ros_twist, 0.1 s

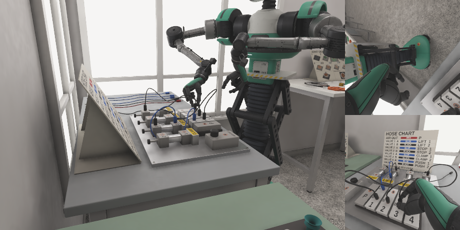R 448 -106 89, 34 51 -79, 87 -49 5, 1, tips 16 36 125, 16 60 127, 7 45 64, -10 43 57, -22 42 52. L 322 -18 149, 6 -66 -75, 71 -50 50, 15, tips 15 -26 124, 15 -67 125, 7 -43 74, -10 -40 66, -21 -39 59. Base. Camera 1258 493 365, -70 -64 -31, -67 74 0

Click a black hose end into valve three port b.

right_twist: {linear: {x: 0.002, y: -0.001, z: -0.006}, angular: {x: 0.00, y: 0.00, z: 0.00}}
right_gripper: {position: 0.000}
right_thumb: {thumb_x: 0.000, thumb_y: 0.000, thumb_z: 0.000}
right_index: {index_x: 0.000, index_y: 0.000, index_z: 0.000}
right_middle: {middle_x: 0.000, middle_y: 0.000, middle_z: 0.000}
right_ring: {ring_x: 0.000, ring_y: 0.000, ring_z: 0.000}
right_little: {little_x: 0.000, little_y: 0.000, little_z: 0.000}
left_twist: {linear: {x: 0.000, y: 0.000, z: 0.000}, angular: {x: 0.00, y: 0.00, z: 0.00}}
left_gripper: {position: 0.015}
left_thumb: {thumb_x: 0.000, thumb_y: 0.000, thumb_z: 0.000}
left_index: {index_x: 0.000, index_y: 0.000, index_z: 0.000}
left_middle: {middle_x: 0.000, middle_y: 0.000, middle_z: 0.000}
left_ring: {ring_x: 0.000, ring_y: 0.000, ring_z: 0.000}
left_little: {little_x: 0.000, little_y: 0.000, little_z: 0.000}
cmd_vel: {linear: {x: 0.000, y: 0.000}, angular: {z: 0.00}}
